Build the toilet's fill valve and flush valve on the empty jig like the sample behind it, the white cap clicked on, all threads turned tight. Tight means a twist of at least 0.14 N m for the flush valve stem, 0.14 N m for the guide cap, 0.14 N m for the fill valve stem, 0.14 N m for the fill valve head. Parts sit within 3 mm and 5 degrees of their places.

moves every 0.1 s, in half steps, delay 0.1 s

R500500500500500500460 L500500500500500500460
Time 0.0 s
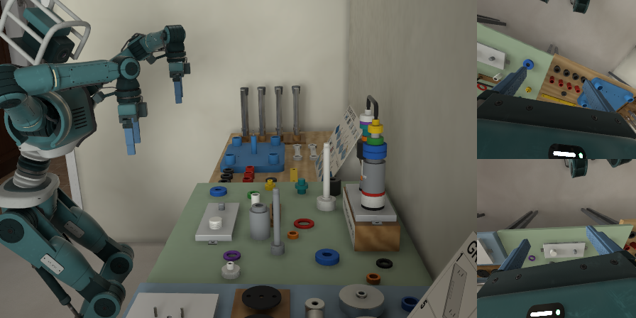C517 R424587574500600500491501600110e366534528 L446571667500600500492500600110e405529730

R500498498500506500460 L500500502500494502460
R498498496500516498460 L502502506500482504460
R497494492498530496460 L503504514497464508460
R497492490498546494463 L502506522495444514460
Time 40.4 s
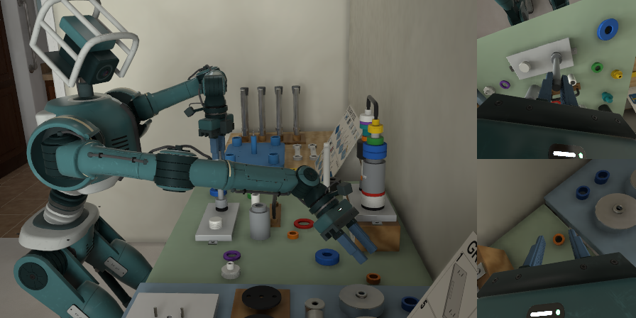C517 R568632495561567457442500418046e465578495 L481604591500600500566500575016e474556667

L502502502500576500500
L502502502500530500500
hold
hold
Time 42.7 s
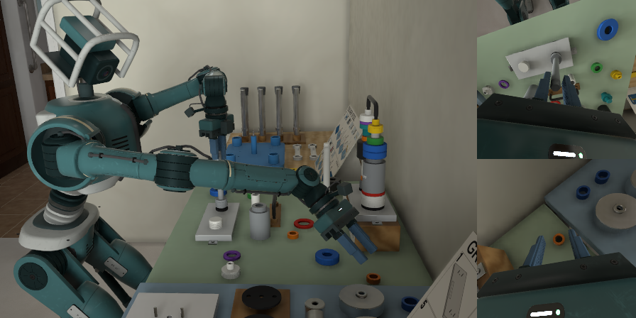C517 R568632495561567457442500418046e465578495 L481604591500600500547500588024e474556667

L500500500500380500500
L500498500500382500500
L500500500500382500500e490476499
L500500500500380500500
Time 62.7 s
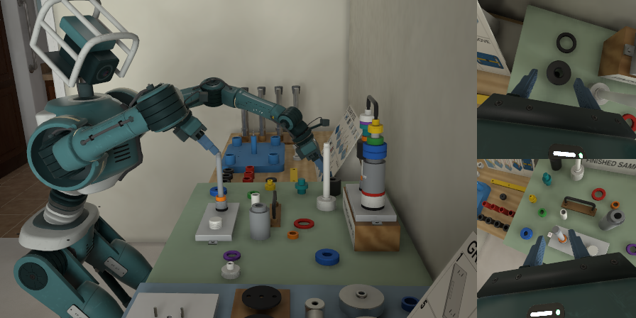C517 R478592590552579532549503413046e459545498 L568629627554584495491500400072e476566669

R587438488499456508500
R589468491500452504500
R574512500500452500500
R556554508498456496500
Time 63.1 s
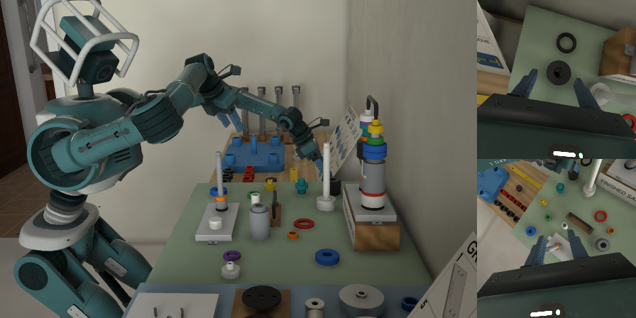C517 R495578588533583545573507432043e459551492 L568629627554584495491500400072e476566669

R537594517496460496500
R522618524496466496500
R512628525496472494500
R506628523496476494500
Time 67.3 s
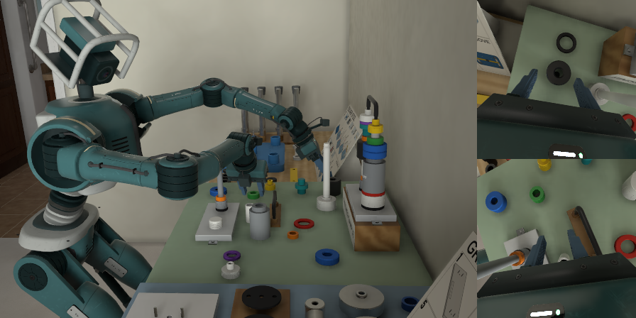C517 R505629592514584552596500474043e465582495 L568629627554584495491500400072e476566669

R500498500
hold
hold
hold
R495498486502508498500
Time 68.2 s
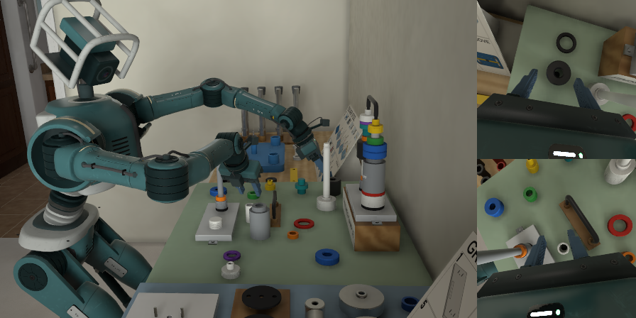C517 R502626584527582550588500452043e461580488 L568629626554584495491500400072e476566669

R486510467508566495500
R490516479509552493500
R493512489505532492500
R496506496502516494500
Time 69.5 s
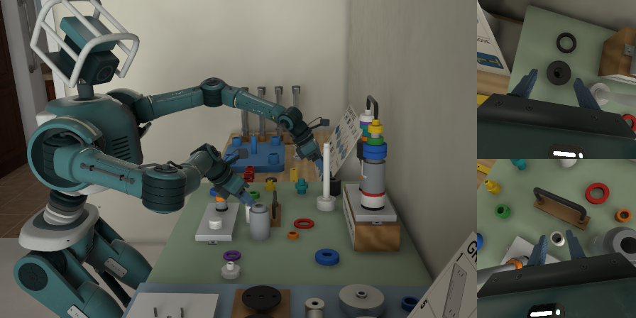C517 R503634580552577537557500418037e459585485 L568629627554584495491500400072e476566669

R502540502
R500520500
R500506498500500500481
hold
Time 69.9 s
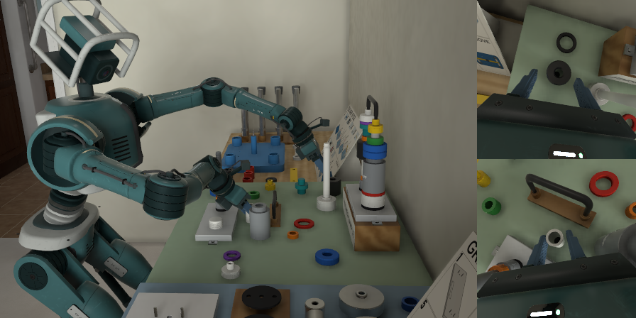C517 R503641580552577537557500418037e459589487 L568629627554584495491500400072e476566669

hold
hold
hold
hold
R498480500500498500500
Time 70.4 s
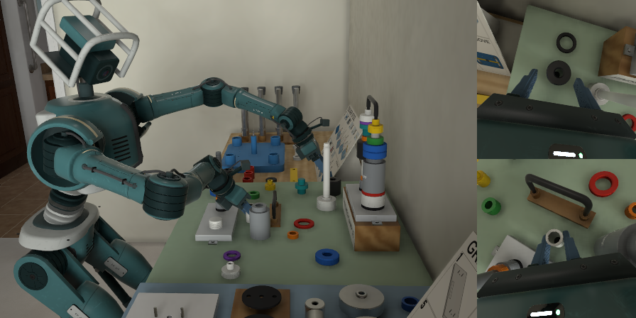C517 R503641580552577537557500418026e459589487 L568629627554584495491500400072e476566669

R496456500500496500500
R487424491500490500500
R477398484502486500500e484436469
R478376494502490500500e490424479 Le500500500
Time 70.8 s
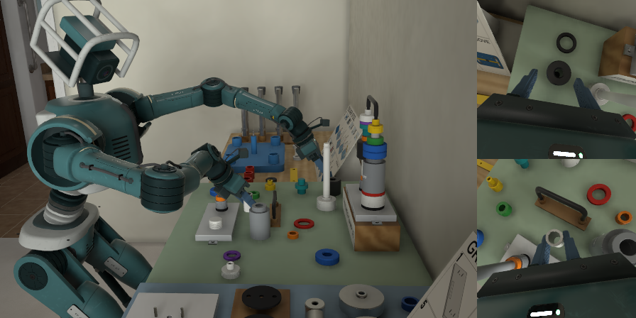C517 R501629579551577539561500421026e459585484 L568629627554584495491500400072e476566669

R483368515500494500500e502424502
R481372537500492500500e512428525
R476378552500486500500e515432535
R463392567500476500500
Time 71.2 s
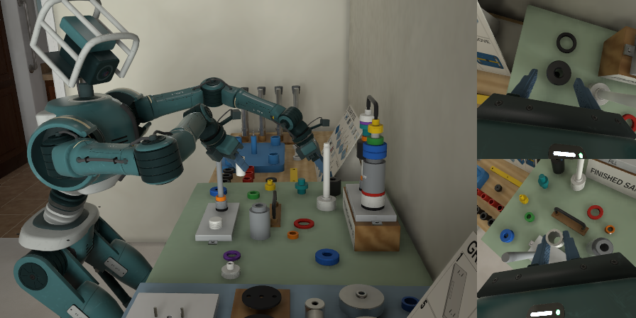C517 R497603583548577543566500425026e458569484 L568629627554584495491500400072e476566669

R452410575502470500500
R455440563502472500500
R467470542502478500500
R482490521500488500500
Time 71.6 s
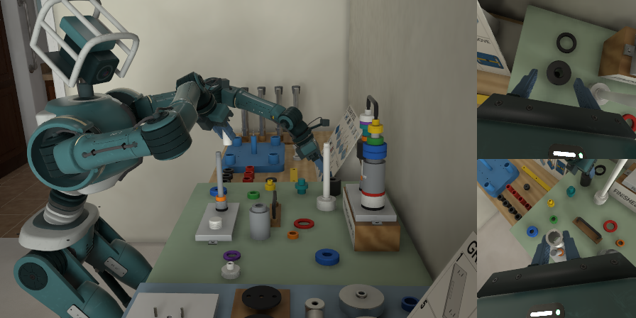C517 R487586596539577551580500440026e462559493 L568629627554584495491500400072e476566669

R494496506500496500500
hold
hold
hold
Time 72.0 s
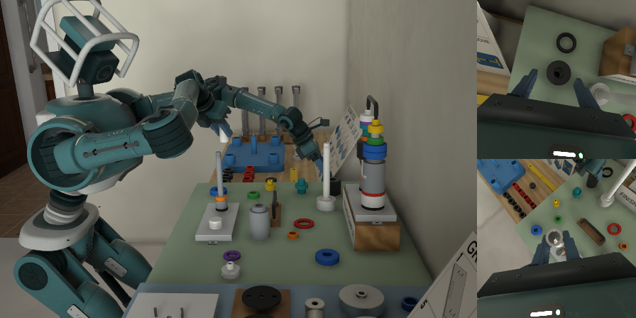C517 R486585598537577553582500442026e462558495 L568629626554584495491500400072e476566669

R487506489 L512508497500500502494
R475510480 L523520492
R478520478 L525540490
R483530487 L521552492
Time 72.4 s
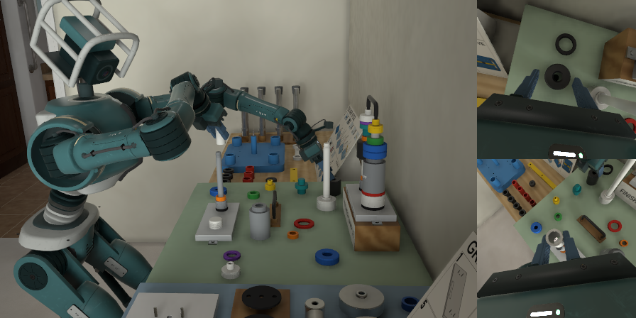C517 R483587595537576553582500442026e461559492 L571632625553584495491500400066e477568666

R490534493 L512550497
R496536498 L504538498
R500552500 L500520500
R500572500e504534498 L500508500502500500481
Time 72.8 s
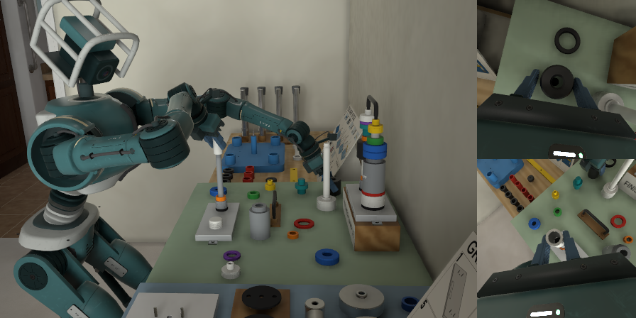C517 R481594594537576553582500442026e461562490 L573641624553584495491500400066e479575661

R500588500e504544496
R500598498e502552494
R500600498
R498592498
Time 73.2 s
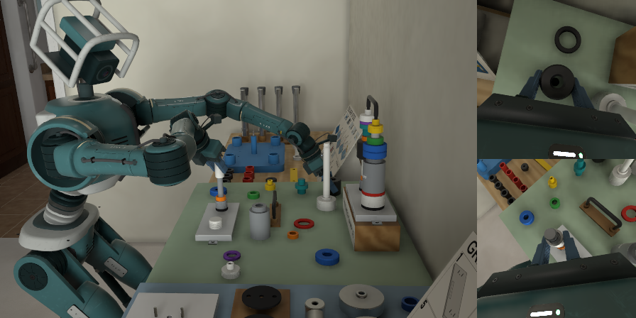C517 R481613594537576553582500443026e462572489 L573642624553584495491501400055e479575661

R498568500498500500500
R500544498
R500520498
R500506498500500500517
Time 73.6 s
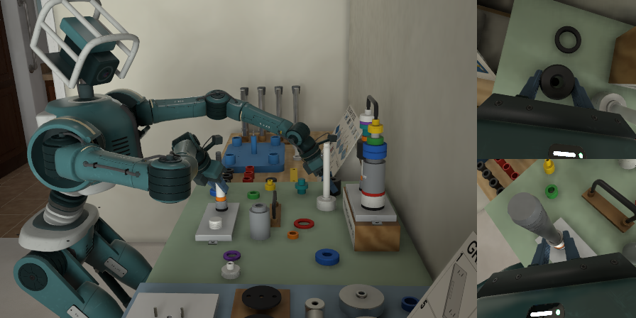C517 R481626594537576553582500443026e462581489 L573642625553584495491500400055e479575661

hold
hold
hold
hold
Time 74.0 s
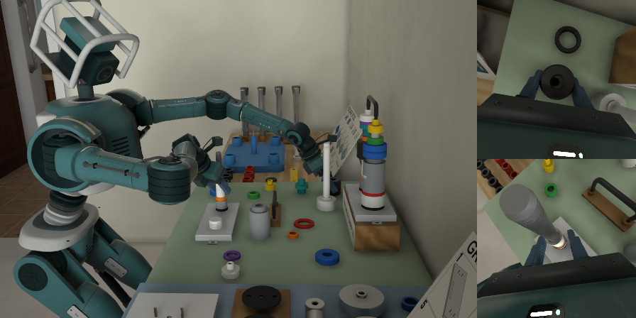C517 R481627593537577553582500443043e462582489 L573642624553584495491500400055e479575661

hold
R496482496500500500503 L500486500
R493464491 L496470500500502500500
R487442483500502502500e493458483 L475454492498510498500
R486428473498506506500 L445450482498518500500
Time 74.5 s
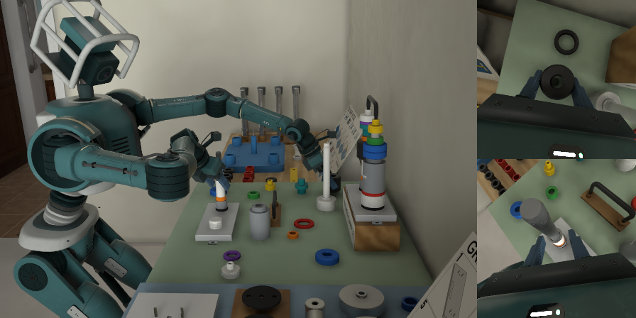C517 R480622592537577552582500442046e461580488 L572638624553584495489500401055e479574662

R492426445491522517500 L418438476500526500500
R502440418484536529500 L400434470500532502500
R533458406476548532500 L390430470500538502500
R563480408470556532500e496452506 L386430469498542502500e447460570
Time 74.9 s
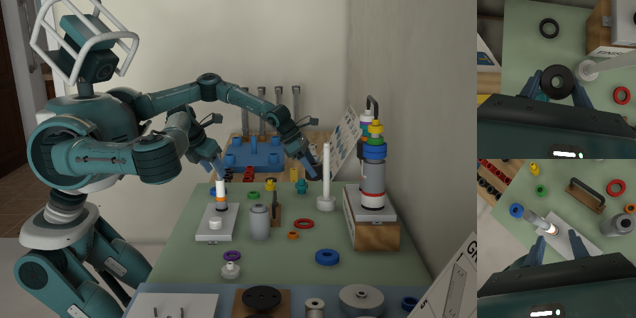C517 R480608578534586539569505428046e458568483 L554624619552584484470500405055e472562676

R586506422472560532500e512468529 L386434471498546502500
R601522433474562532500e525486544 L384434471500550500500
R606538446480562529500e532502553 L384432473500554500500
R604552456486562525500 L382434475500558502500
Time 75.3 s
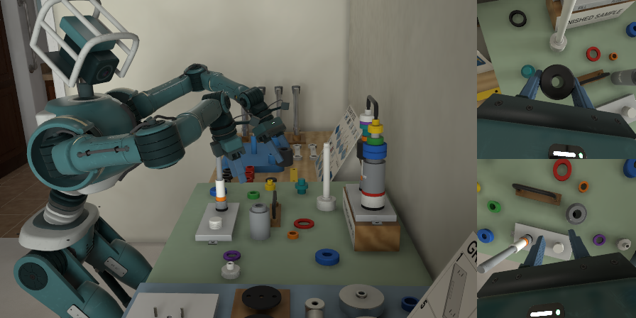C517 R499609563522597508531500405046e459562487 L530610613544584467439501420055e461556690

R597564459492560523500 L382432475500558502500
R595572461499558520500 L382430475500558502500
R587576462503554514500 L385432477500556502500
R575576467505548510500 L393436480500552500500
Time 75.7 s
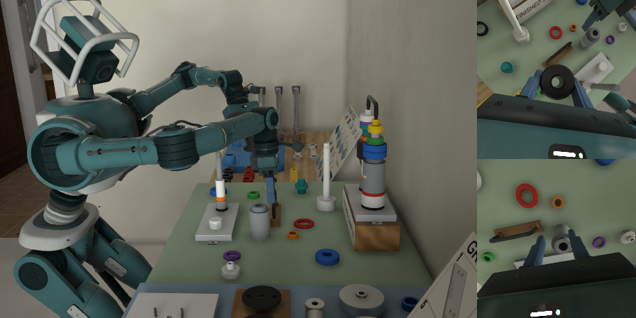C517 R519622555506600498488499401046e466567498 L505596609527584453413500451055e451555699

R554562476503534508500 L419450484500538500500e483490509
R535542485502522504500 L449468490500524502500e490488503
R519522493 L474484494
hold
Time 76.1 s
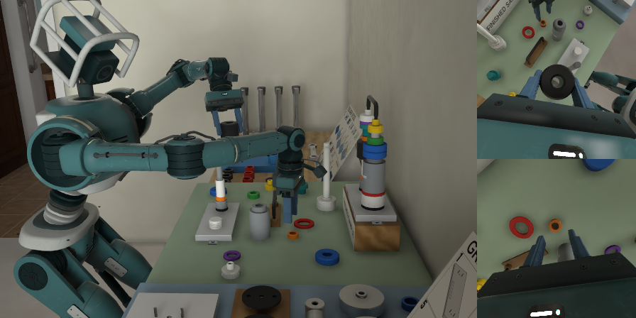C517 R529633551499600500466500406046e469575506 L490587606514584448404500474055e447553701

R500502500500500498500
R500500500
hold
hold
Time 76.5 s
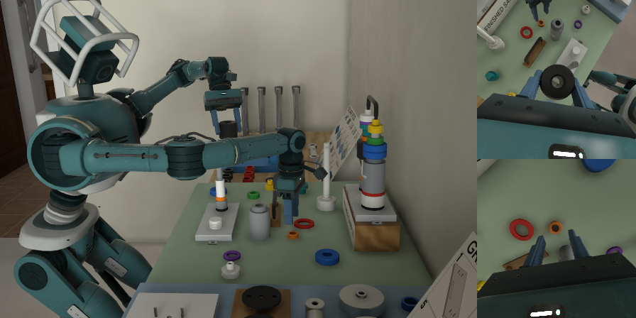C517 R530634551500600500466500406046e469575506 L489587606514584448403500474055e447553701

R502512502500500500494 L493500483
R504524502 L485500465
R502542500 L476502446
R502550500 L471504436
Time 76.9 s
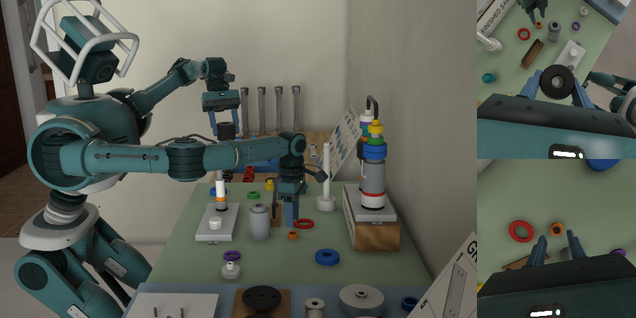C517 R530636551500600500466500406040e469576507 L488587602514584448403500474055e449551699

R500546500 L472512440
R500532500 L479518454
R500516500 L488524475
R500504500500500500481 L497530492e504502496
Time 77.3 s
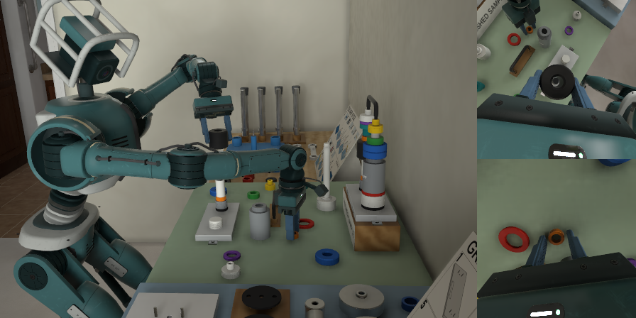C517 R530645551500600500466500406040e469581508 L482590590514584448403500474055e455547692

L500544500e502508504
L500560502
L500576500
L500584500
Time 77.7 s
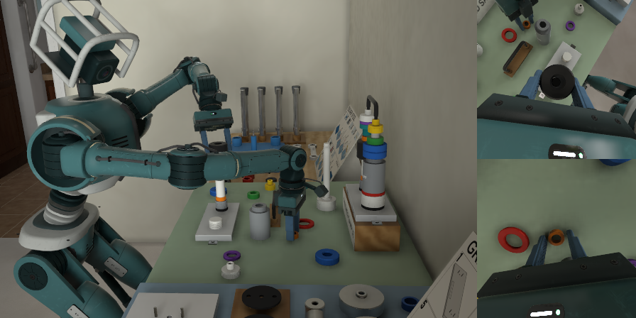C517 R530645551500600500466500406040e469581508 L482601589514584448403500474055e456549692

L500568500
L500544502
L500520500
L500506500500500500517
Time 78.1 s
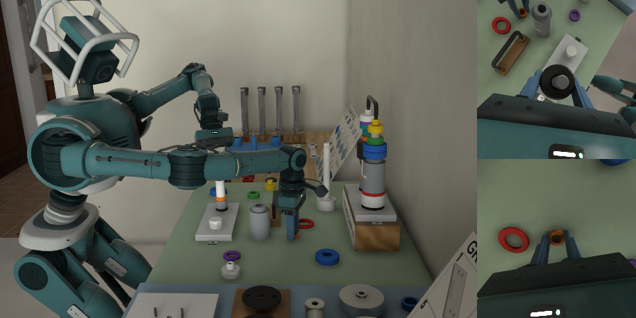C517 R530645551500600500466500406029e469581508 L482613589514584448403500474055e459555691

hold
hold
hold
hold
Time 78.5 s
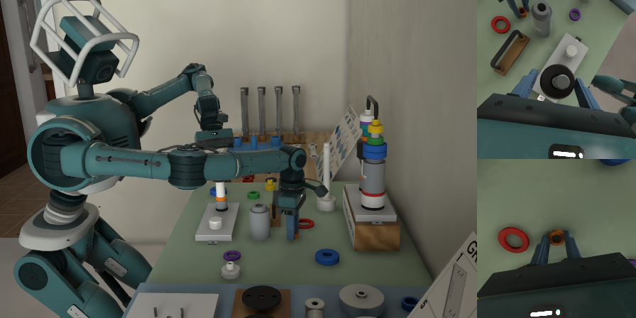C517 R530645551500600500466500406029e469581508 L482613589514584448403500474072e459555691

hold
R500482502500498500500 L498482506
R498460504500494500500 L497460512e481482515
R485428519500486500500 L497434520496496500503
R467408538500478500500 L504418528494488502500
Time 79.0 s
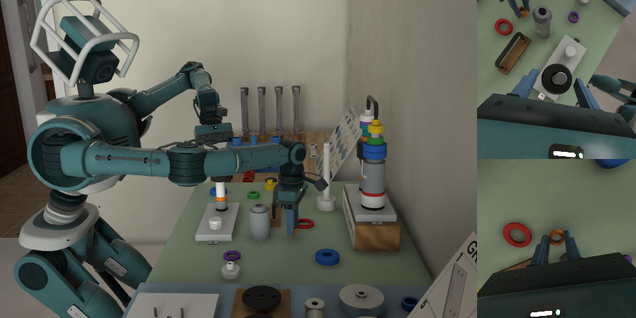C517 R530640552500600500468500405029e469579507 L481608591514584448404500474072e457554693

R450400554500474500500 L527422542486474501500
R439404564500476502500 L558442556480460501500
R433410567500478502500 L587474567480454499500
R427412571502478502500 L607498570482454497500e468524530
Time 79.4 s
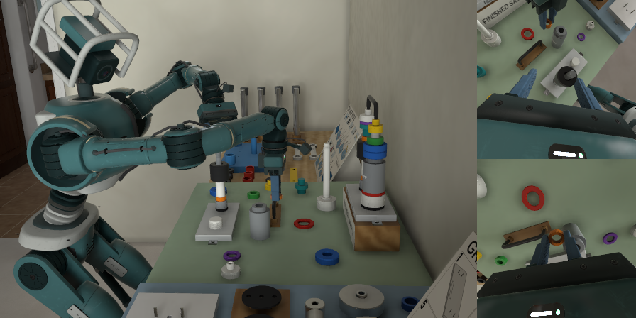C517 R519619563500600500486500401029e469569506 L490593601526578443412495453075e447554701

R423414568502478502500 L615516569486456493500
R421416566500476502500 L617524567491458491500
R417418568500472500500 L622532563495458490500
R413424566500466500500 L622534561497458488500
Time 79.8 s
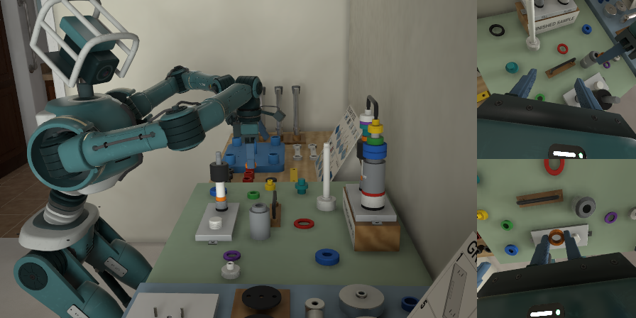C517 R502601577500600500503500400029e468559510 L514596615547571448431493428075e443559706

R413428562500458502500 L622536553499460488500e532504480
R420434556502454502500e487448535 L623540545499460488500e545498467
R439450544502460500500e484446527 L626546537501460488500e555502456
R460468527500472500500e489464519 L624548527503460488500e564512443
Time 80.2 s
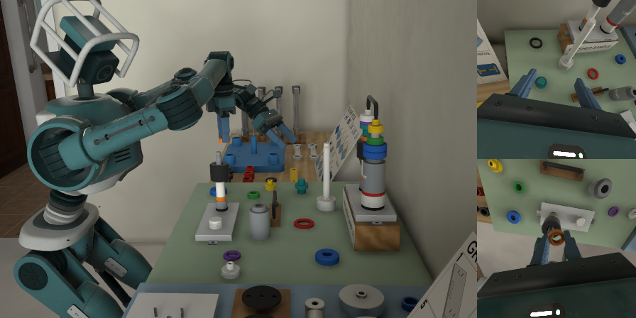C517 R484586590500600500533500406029e466549518 L541604627566565464454497411075e450560702

R481484513500486502500 L623556515503460488500e575520429
L620560501503460488500
R502500500 L613564486501462490500
L606568474501466490500
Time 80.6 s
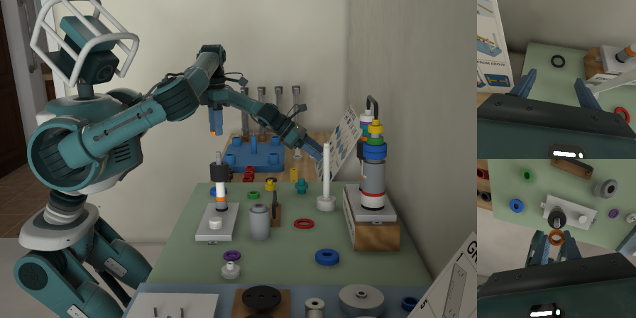C517 R480583592500600500542500409029e465545520 L567616629579560486482501402075e465564688

L597566467501470490500
L587562460501472492500
L567548465498478494500
L546532469498486494500
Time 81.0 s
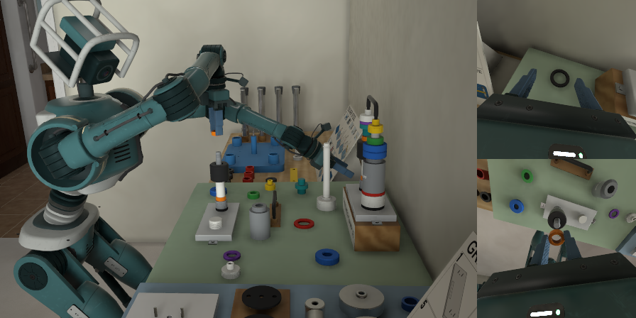C517 R480583592500600500542500409029e465545520 L586629623583556503504501400075e478577664

L523516482
L507506488500498498500
L500502496
hold
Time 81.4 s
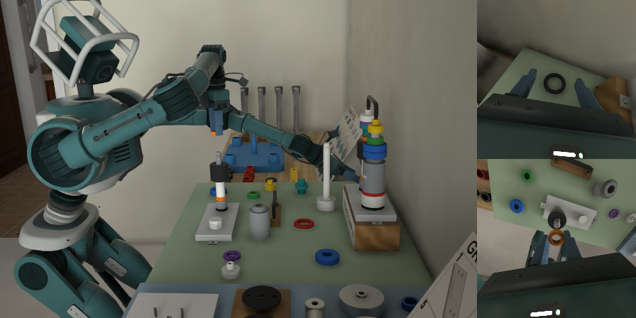C517 R480583592500600500542500409029e465545520 L591632621584554507509500400075e481583652

hold
hold
hold
R500516500 L510508497500500500493
R502532498 L520518498
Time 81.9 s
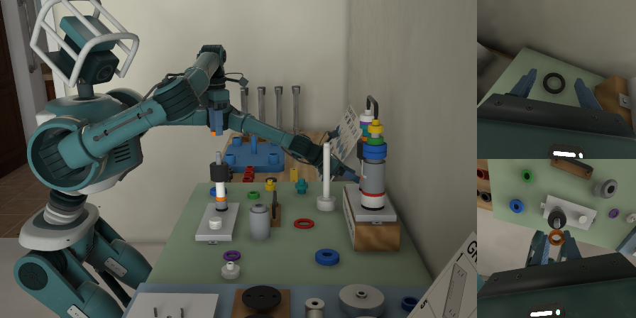C517 R480584592500600500542500409029e465545520 L591632620584554507508500400075e481583652

R502546498 L524536498
R502552500 L520550498
R500546500 L510548499
R500536500 L502534500
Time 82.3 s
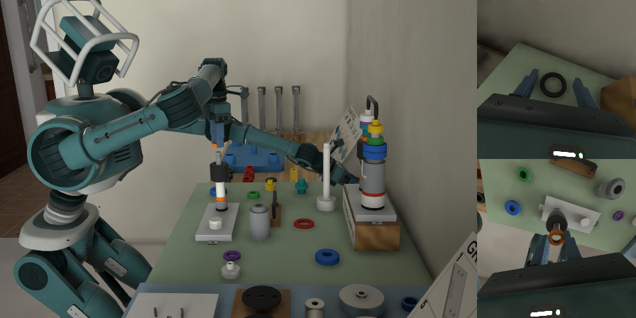C517 R480594592500600500542500409029e466549519 L595641619584554507508500400068e480590640

R500538500 L500516502
R500544500 L500506500502500500493
R500540500
R500530500 L500500498500500500491
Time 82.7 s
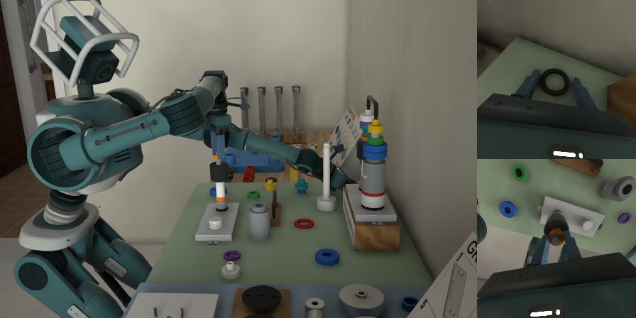C517 R480601592500600500542500409029e468553518 L596644620584554507508500400064e479595635

R500516500 L500500500
R500506500500500500517
hold
hold
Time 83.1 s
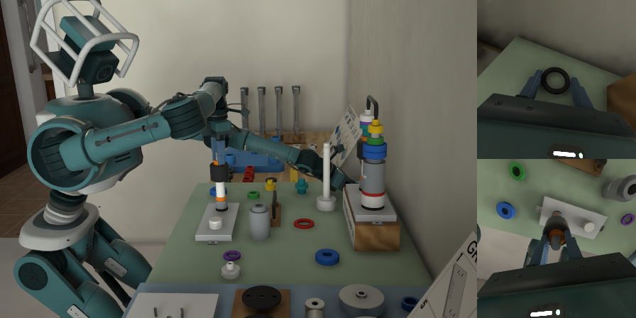C517 R480605592500600500542500409036e468555518 L596644620584554507508500400055e479595635

hold
hold
hold
R500484500 L500484500
R500466500 L500462498500502500500
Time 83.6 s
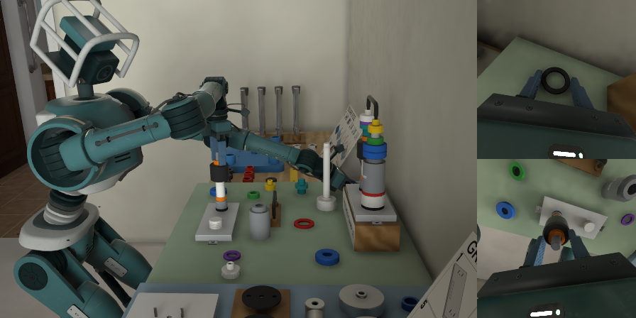C517 R480605592499600500542500409046e468555518 L595644620584554507508500400055e479595635

R502450496506500498500 L496430500500510500500
R503442490510498497500 L488408497500516502500e506424587
R508446477514498495500e495490484 L472390498498520500500e497412600
R513460461515496493500e486494443 L456388495498522500500
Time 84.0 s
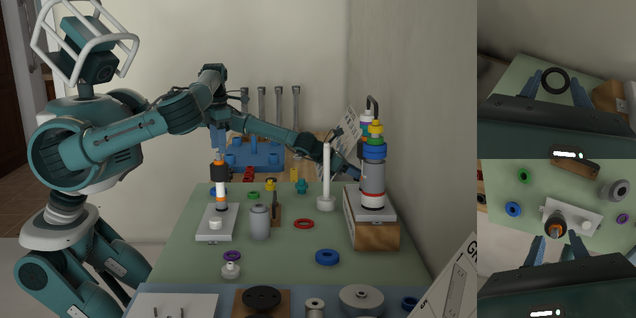C517 R481594591501600505543504410046e467551515 L594628619584554501500500400055e481584648

R525478434515494487500 L440390498500520500500
R535492410516494479500 L427396490500520500500
R546506399514492471500 L417408488500516502500
R552514394511492467490 L409418485500514502500
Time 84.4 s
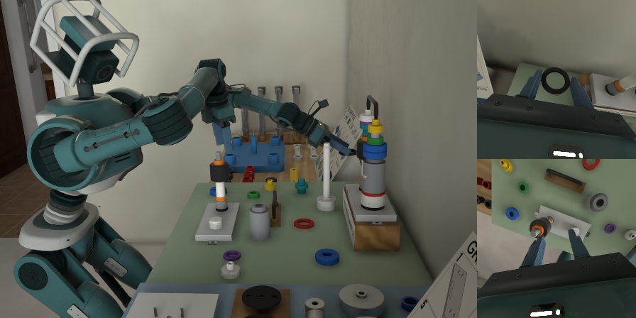C517 R487590575513598517547509412046e462552499 L580605618584554488486500401055e476567669

R554518392509492461500 L399428480500510500500
R558520392509490457500 L393436476498506500500e460460551
R558522396513490457500 L390444470498504500500e465464537
R558526398517494459500 L390452466e470468528
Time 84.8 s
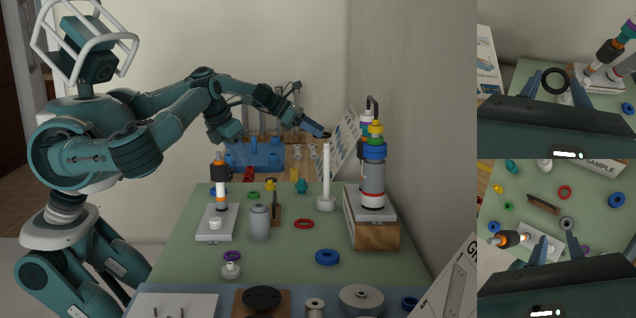C517 R499594553539588526555501417036e449562475 L558591614583554483480500402055e467558682

R553530402519496463500 L389460460e477470516
R547530409520498467500 L389464454e486468503
R533524432518500477500 L390472448e493466489
R521516455513502485500 L390478442
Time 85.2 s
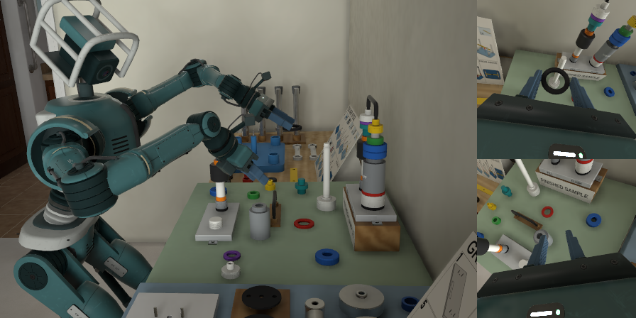C517 R510600534558571540557499418036e430574458 L534582606583553482479500402055e462551686

R511508481 L394488436
L397494430500502502500
L399508424500504502500e521464435
L406522421500508500500e524468422
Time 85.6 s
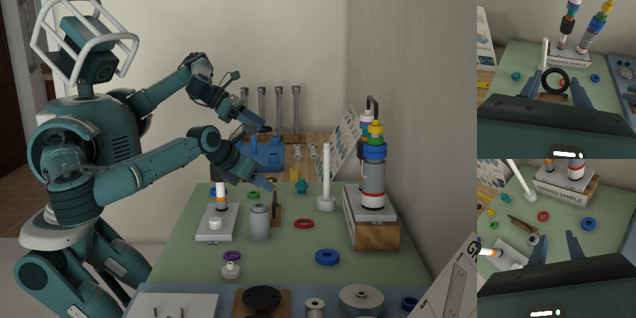C517 R512601530561567542557500418036e424577455 L511580592582554482478500402055e463544679

L414542419500510500500e531484414
L424560420500512502500e535502406
R500500500 L435578427500514502500e535518404
L443592434500514500500e537534407
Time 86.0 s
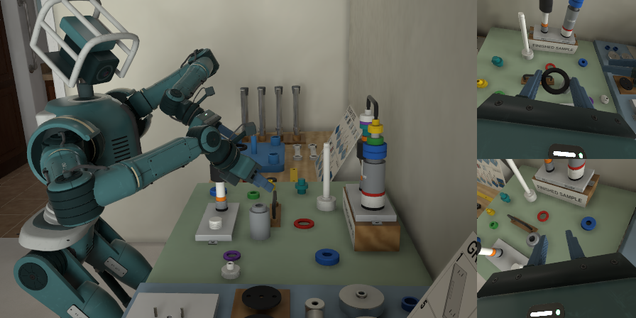C517 R512601530561567542557500418036e424577456 L494591575580554476471500404055e470541661

L452602442500514500500e533548410
L458608449500514500500e529558414
L467606455500512500500e524564424
L471602462500510500500e517566431
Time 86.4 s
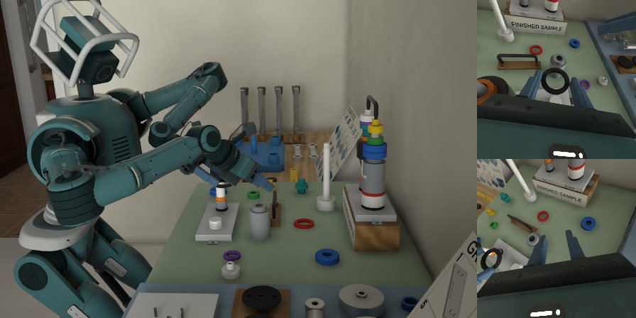C517 R512601530561567542557500418036e424577456 L484613563578554468462500408055e477550641

L478582474500508500500e510554451
L487554485
L494524494500502502500
L498508498
